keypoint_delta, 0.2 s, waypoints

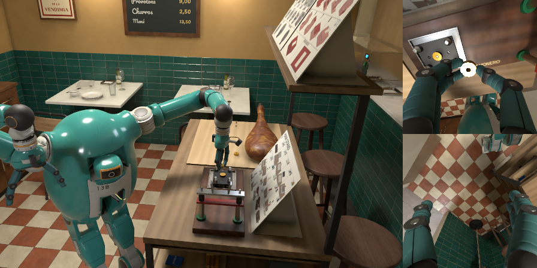R -484 573 816, 0 100 0, 72 0 69, 126, tips 0 -75 146, 12 74 147, -12 74 147. L 92 708 1214, -1 100 -1, -37 -1 -93, 19, tips 0 18 145, 12 -19 146, -12 -17 147. Base. Camera 1767, 1 42 91, 100 -1 0

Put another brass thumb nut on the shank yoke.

R500500499501500501501499501i500500500m500500500 L510471441507500514492500488t500492497i500506498m500506498
